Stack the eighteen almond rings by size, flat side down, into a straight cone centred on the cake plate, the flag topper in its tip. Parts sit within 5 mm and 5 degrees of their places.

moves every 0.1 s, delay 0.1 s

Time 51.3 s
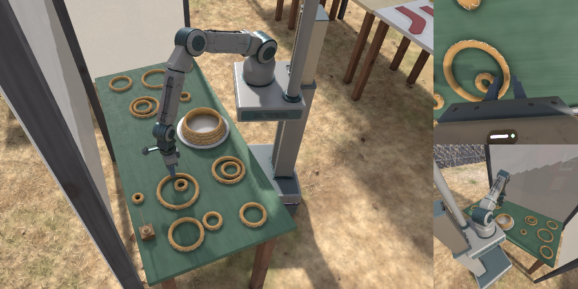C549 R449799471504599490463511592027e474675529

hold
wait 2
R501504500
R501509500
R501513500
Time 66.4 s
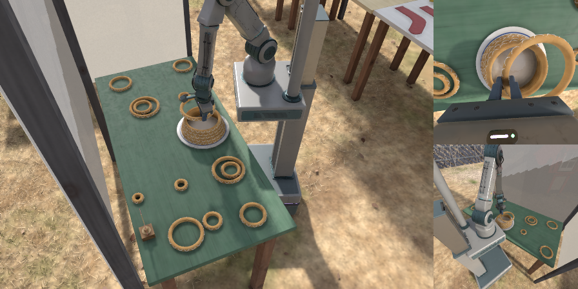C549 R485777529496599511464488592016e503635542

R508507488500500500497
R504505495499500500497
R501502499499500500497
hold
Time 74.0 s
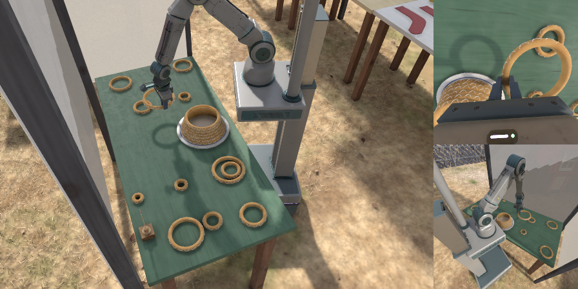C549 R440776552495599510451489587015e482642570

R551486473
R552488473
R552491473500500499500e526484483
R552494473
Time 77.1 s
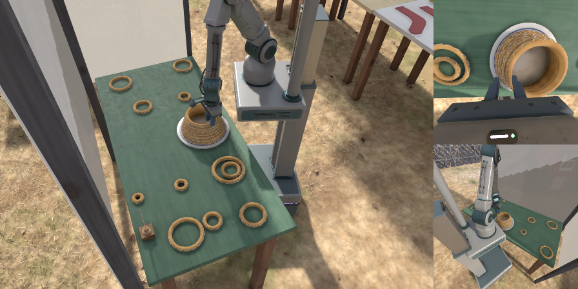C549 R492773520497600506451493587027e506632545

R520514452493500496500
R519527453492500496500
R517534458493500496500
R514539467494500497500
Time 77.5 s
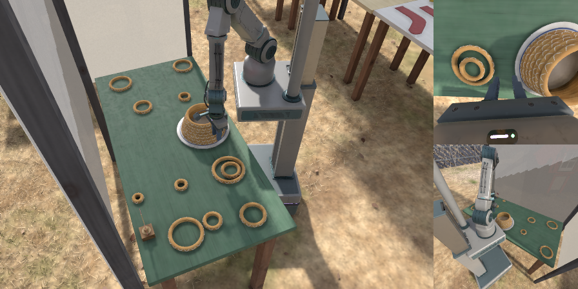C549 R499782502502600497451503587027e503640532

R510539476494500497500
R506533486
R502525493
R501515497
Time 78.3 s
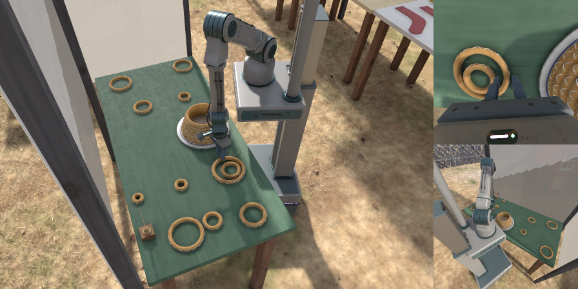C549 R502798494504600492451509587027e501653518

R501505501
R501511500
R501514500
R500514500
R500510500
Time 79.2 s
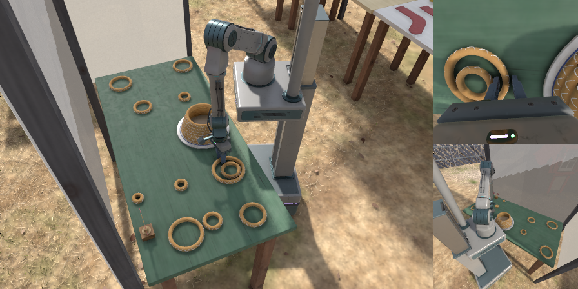C549 R503804494504600492451509587027e501659513

R500500500500500500497
hold
R500500501500500500497
hold
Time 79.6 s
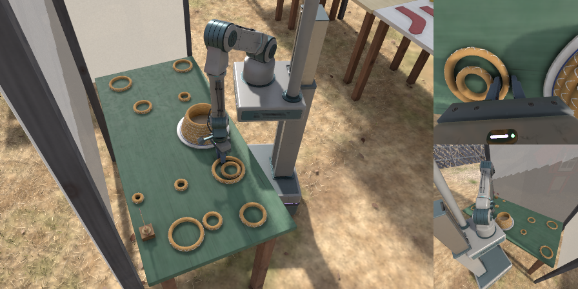C549 R503804494504600492451509587021e501659513

R500500500500500500497
hold
R500500500500500500497
hold
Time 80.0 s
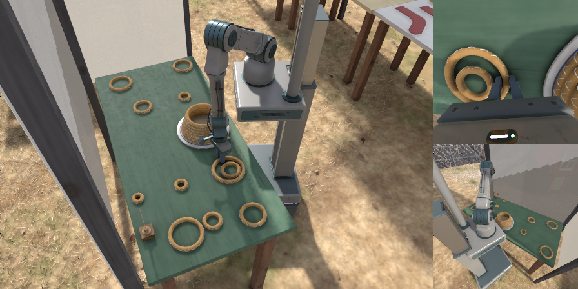C549 R503804494504600492451509587016e501659513

R500500501500500500497
hold
R500500500
R500500500500500500497
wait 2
R500488500
R500475501
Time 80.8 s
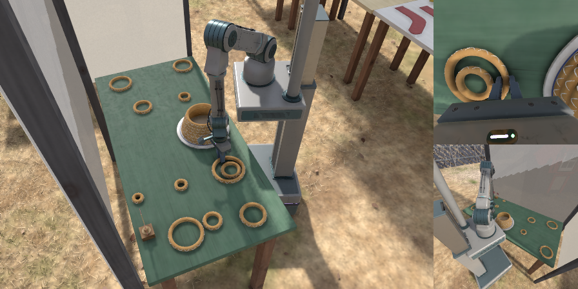C549 R503804494504600492451509587016e501658514

R498461504
R496455510
R490451519e493462553
R486453529e492464561
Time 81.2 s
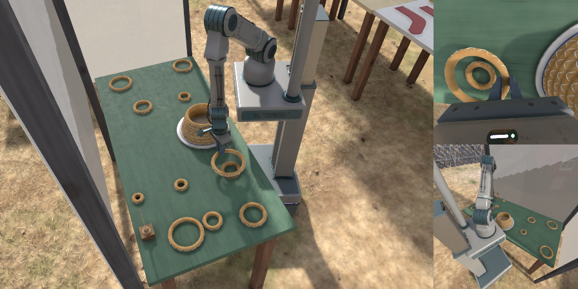C549 R502788497504600492451509587016e501644530

R481458538e493469563
R480464543e496474562
R477471547501500500500e497479560
R476477550
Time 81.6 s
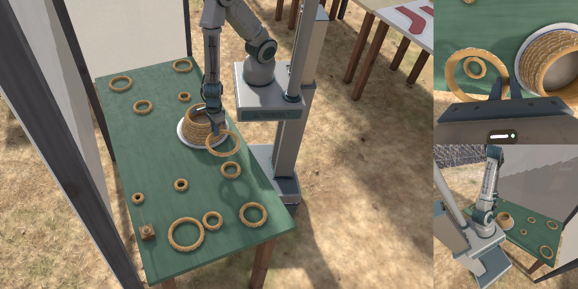C549 R494772512504600492451509587016e499632555

R475483552
R474487553
R474493555
R473498554501501500500
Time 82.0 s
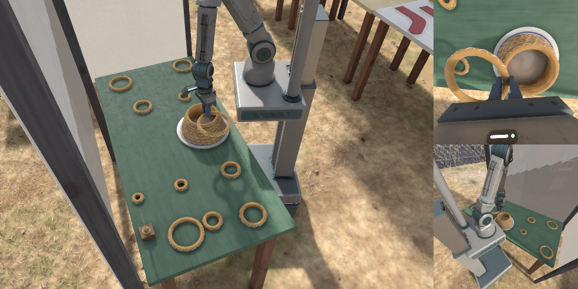C549 R484765533504600493451508587016e500628575

R476505550
R479510543
R485515532
R490516521
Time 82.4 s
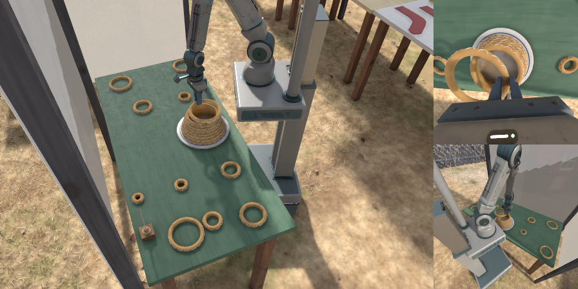C549 R475768552504600493452508587016e497631586

R495512510
R498507504
hold
hold
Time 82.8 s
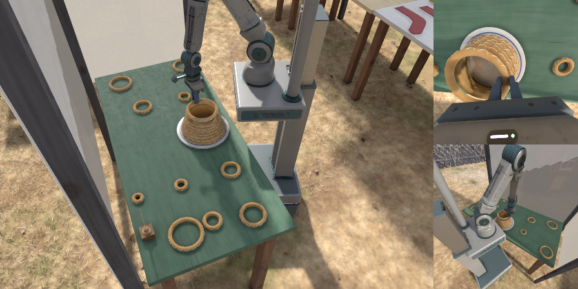C549 R473772556504600494452508587016e494633586

hold
R499506500
R499513500
R499513500
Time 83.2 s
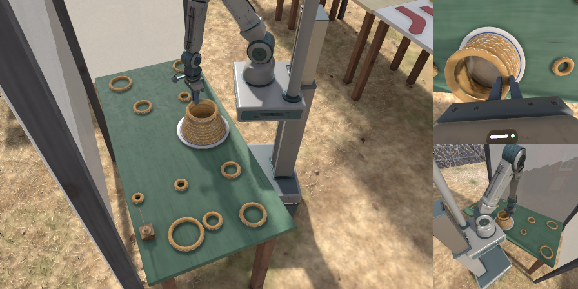C549 R473774556504600494452507587016e491634584

R500508500
hold
R501501500500500500511
hold
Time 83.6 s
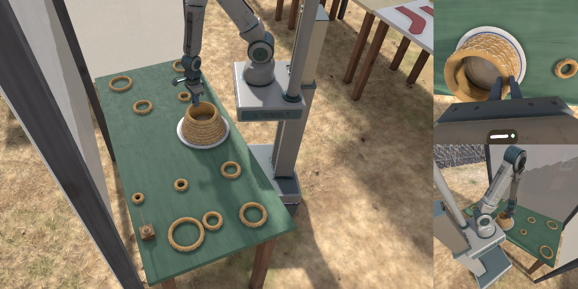C549 R473777556504600494452508587016e489635583

R500500500
hold
hold
hold
R500490498
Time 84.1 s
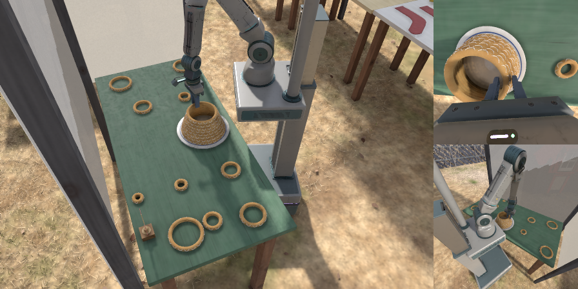C549 R473777556504600494452508587027e489635583

R500480492
R500477478500502500500
R500482461500504500500
R499489447500506500500e501499474
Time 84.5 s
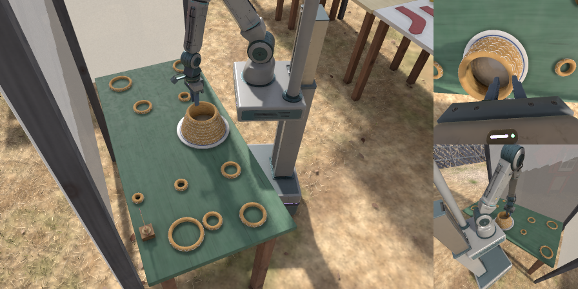C549 R473769548504600494454507589027e495631581

R499493442500507500500
R500496441500507500500
R500498440500507500500
R499500440500508500500
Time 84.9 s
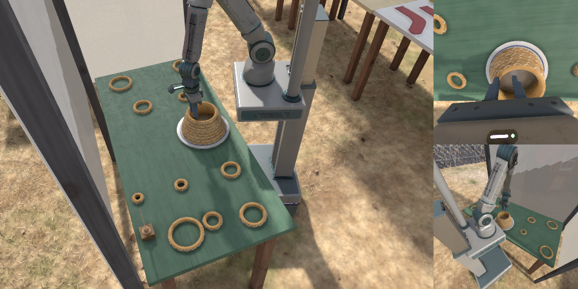C549 R472767524503600494463507593027e494633567

R499502441499508500500
R499503441499509500500
R500504440499509500500
R499505441500509500500e495518463
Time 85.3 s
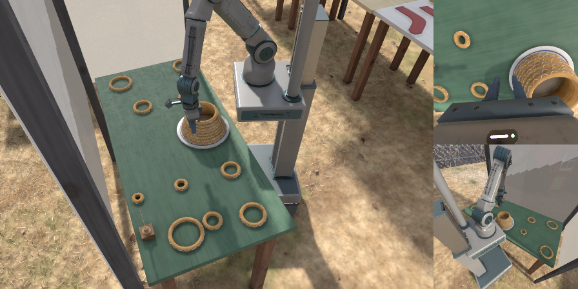C549 R472768500502600493475507597027e492639551

R499507441500508500500e495521463
R499508442500509500500e497523462
R499509441500509500500e500524461
R499510442499509501500e501526461
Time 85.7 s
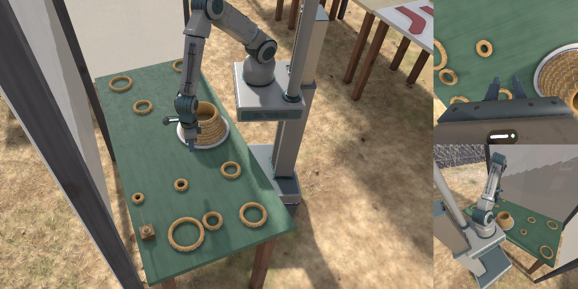C549 R471772476502600494487506599027e490648536

R499512442499508501500
R500513443499508500500
R499514443500508500500
R499516443500508500500
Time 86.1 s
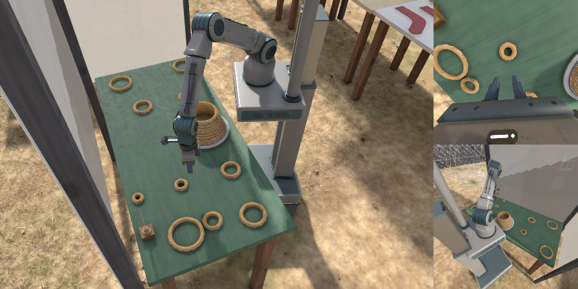C549 R471777453501600494499506600027e491661520

R499519444500508501500
R499522446499508501500
R499525448499507501500
R498527454499506500500
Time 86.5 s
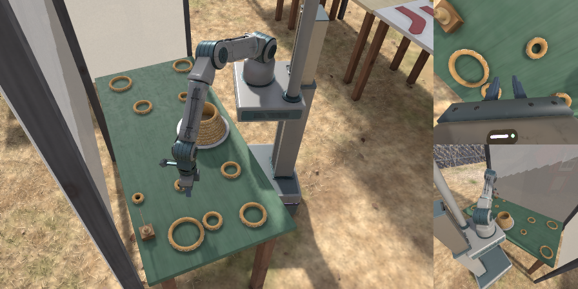C549 R471786430499600494510506599027e495681505

R499529461500505500500
R499527473
R499523484
R498514493
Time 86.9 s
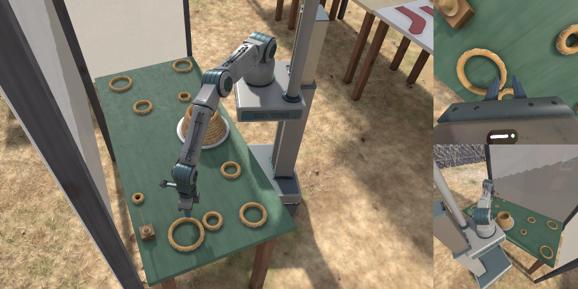C549 R471796418499600495514506599027e499701497

R499507497
R499502499
hold
hold
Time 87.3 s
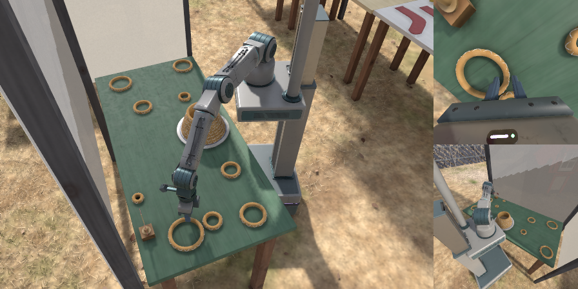C549 R470798417499600494514506599027e499704496

hold
R500500500
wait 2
R501504500499501500500
R501508500
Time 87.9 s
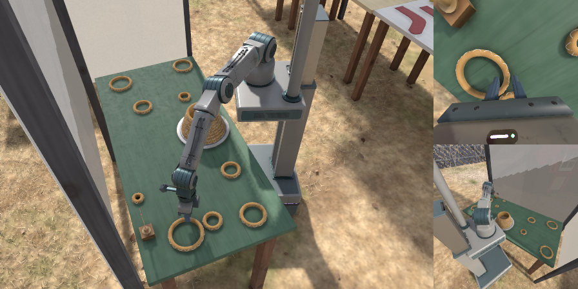C549 R470798417499600494514506599027e499704496

R501513500
R500513500
R500511500
R500506500
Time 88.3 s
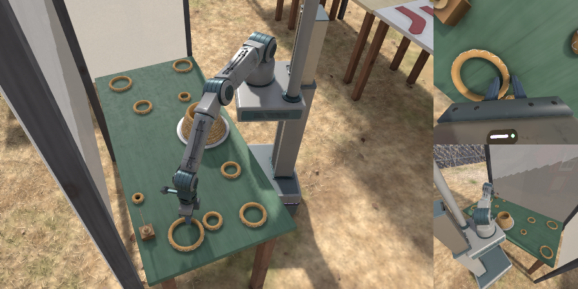C549 R470803417499600493515507599027e499708496

hold
R500500500
R500500500500500500497
hold
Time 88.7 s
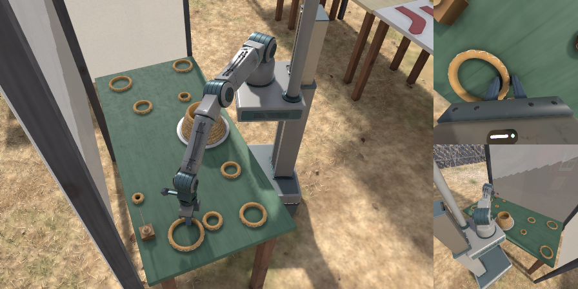C549 R470805417499600493515507599027e500709496

R500500500500500500497
hold
R500499501500500500497
hold
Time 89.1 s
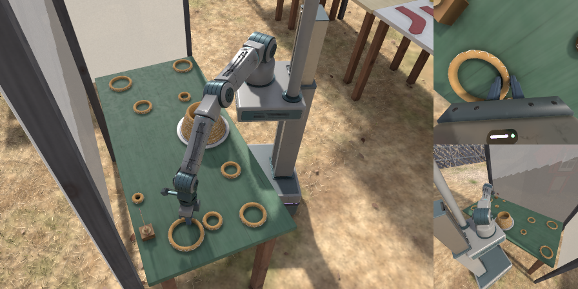C549 R470805417499600493515507599018e500709496

R500499500500500500497
R500500500
R500500500500500500497
hold
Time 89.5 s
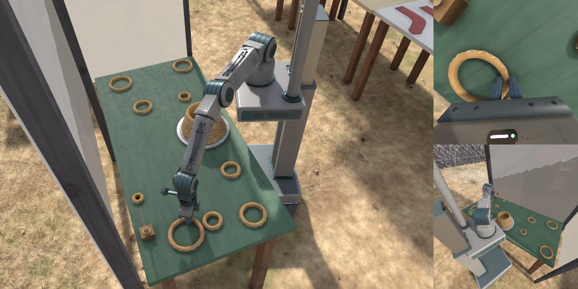C549 R470805417499600493515507599015e500709496

hold
R500500500500500500497
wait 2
R500489501
R500478504
R500471517499498500500e488453513
R501473534500496500500e483441522
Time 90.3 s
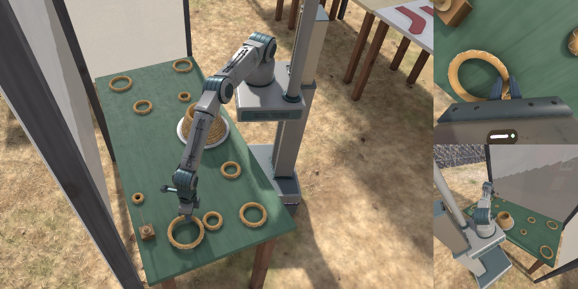C549 R471798419499600493514507599015e498699498

R501473547500495500500
R503474552500495500500
R503474554500495500500
R502476555501494500500
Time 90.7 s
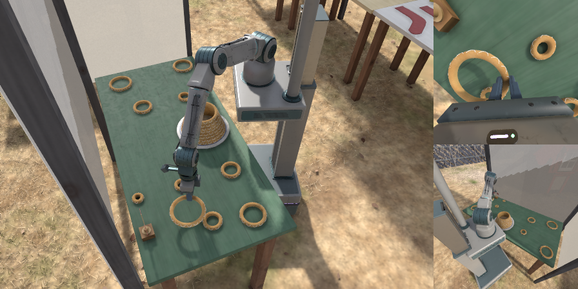C549 R471787440499600492507508599015e492674510

R501477555501493499500
R502479556501493499500
R502480556500493500500
R502481556500493500500
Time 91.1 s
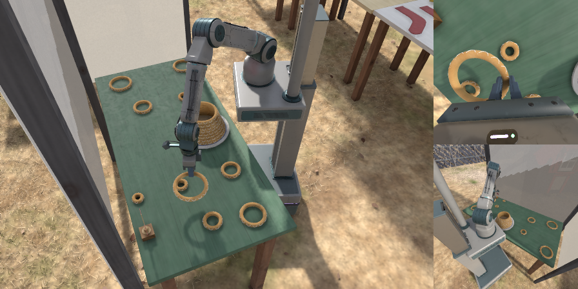C549 R472779462500600493497507600015e491656524

R502482557501493499500e497469540
R501484557501493499500e498472541
R501485558500493500500e501474541
R502486558500493500500
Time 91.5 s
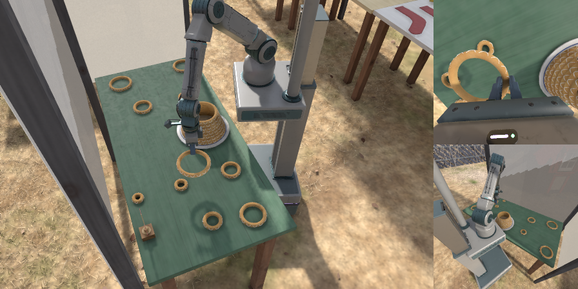C549 R473772485501600493487507599015e491644541

R502487558501493500500
R501488558501493499500
R502489558501493499500
R502490559500493500500
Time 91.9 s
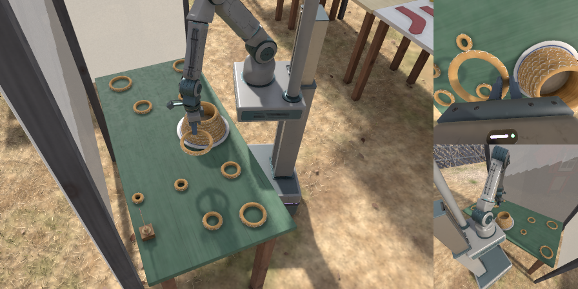C549 R474767509502600494478507597015e494635557

R502492559500494500500
R501494559501494500500
R501496559501494499500
R502499559501494499500e508492538
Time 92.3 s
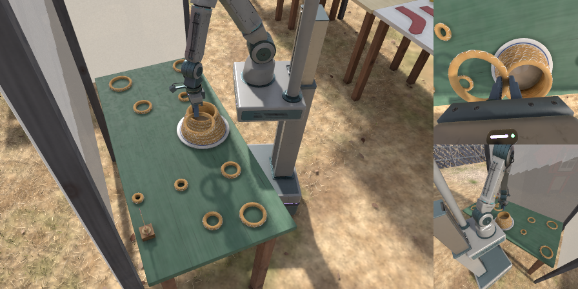C549 R475764533503600494469506595015e499629572

R502503555500495500500e505496534
R501506549500496500500
R501509537
R501510526
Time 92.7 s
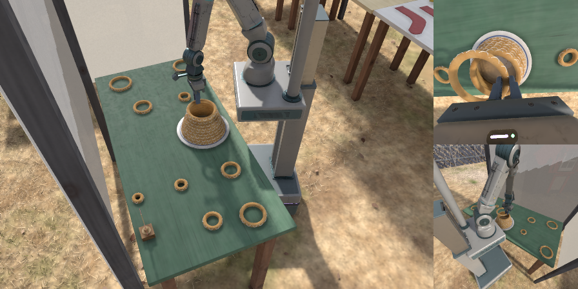C549 R476766553503600494464507593015e500629584

R501508514
R500505506
hold
R500501500
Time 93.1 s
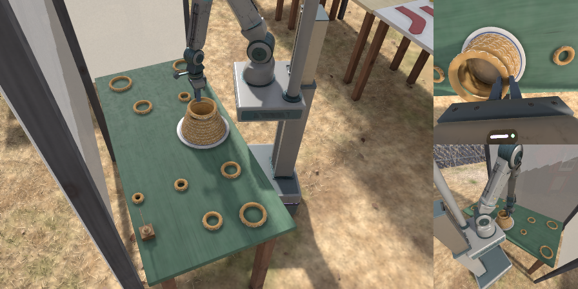C549 R476769556503600494464507593015e498630585

hold
hold
R499506501
R499512501
R499512500
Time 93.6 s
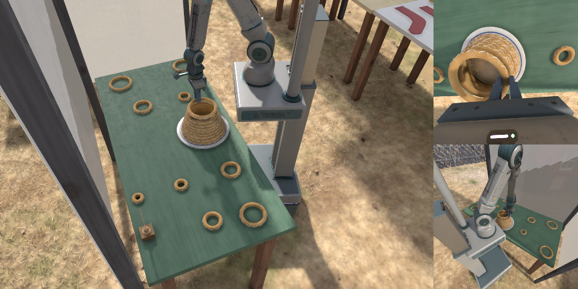C549 R476771557503600494464506593015e496631584

R499507499
R500503500
R500502500500500500512
hold
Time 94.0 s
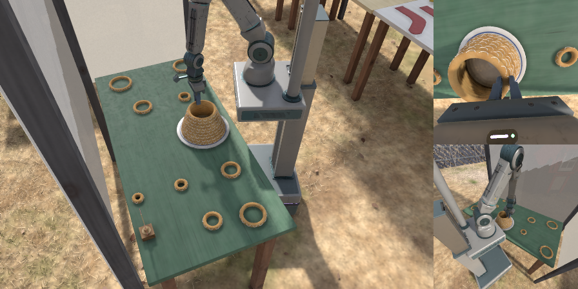C549 R475773556503600494464507593015e494632582

hold
hold
hold
hold
R498490500
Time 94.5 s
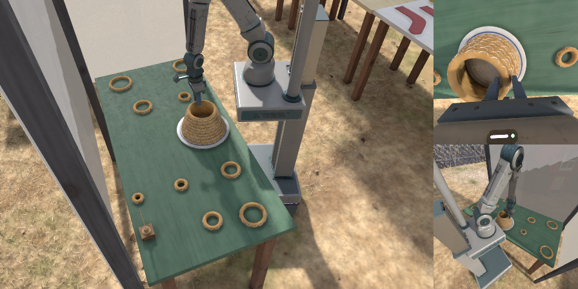C549 R475774556503600494464506593027e494632582

R492481499
R477478501500499501500
R462483503500499501500
R450489510500499502500
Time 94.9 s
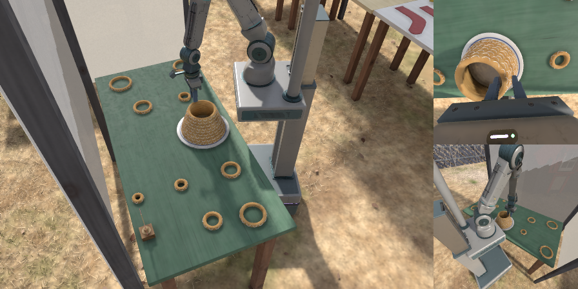C549 R467766557502600495463506593027e497630588

R446492518500498502500
R446495525501498502500
R447498529501498503500e484516523
R448501531
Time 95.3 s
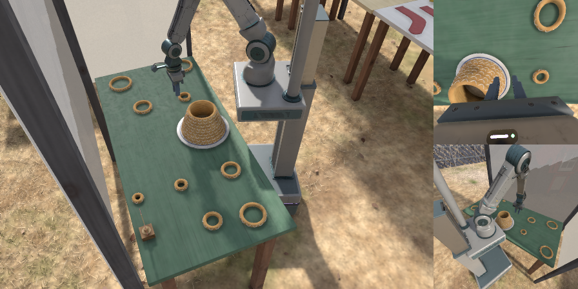C549 R445764565500600495460504592027e492636596

R450502533500499503500
R451504534501498503500
R451506534501498504500
R451508535501498504500
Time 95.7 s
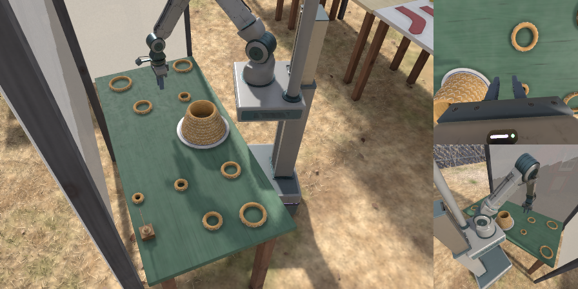C549 R425766579496600496458502591027e484644604

R451509535501498503500
R452510534501498503500
R453512534500498503500
R454515534500498504500
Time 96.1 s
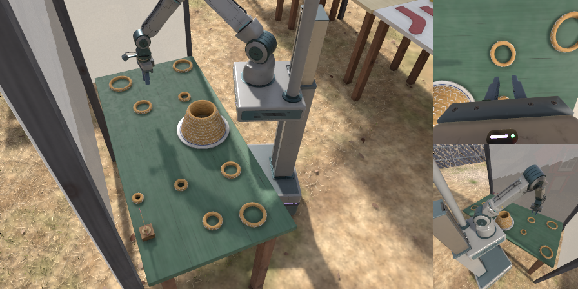C549 R405770593493600496455500589027e476656612

R454517534
R454519532501499503500e479543513
R454522532501498503500
R456526531501498504500
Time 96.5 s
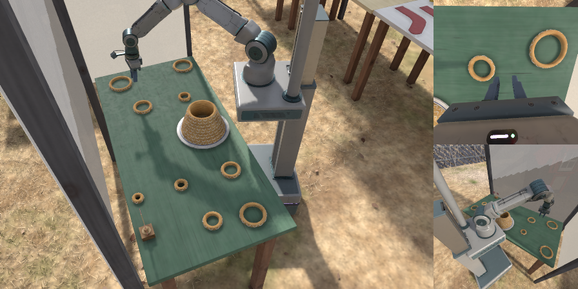C549 R387777607490599497453498588027e468674617

R458530529
R464533524501499503500
R471534519
R480530512500499502500
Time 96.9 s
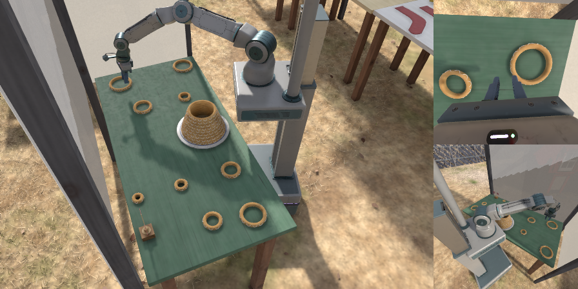C549 R372790617487599497452496587027e460696616

R487524506
R493515503
R497508501
hold
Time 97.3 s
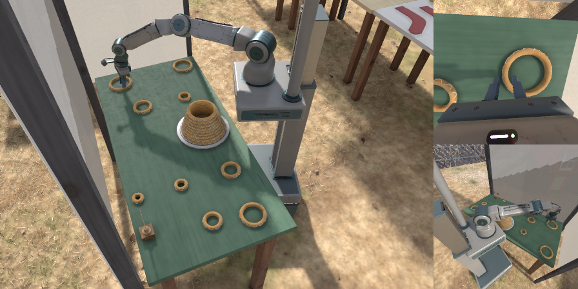C549 R369797619486599497451496587027e458706614

hold
hold
hold
R500500499e499497496
Re497494490
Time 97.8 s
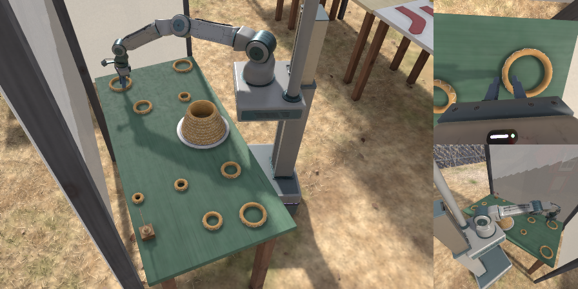C549 R369798619486599497451496587027e458706614

Re496493487
Re496495489
Re497495489
Re496495485
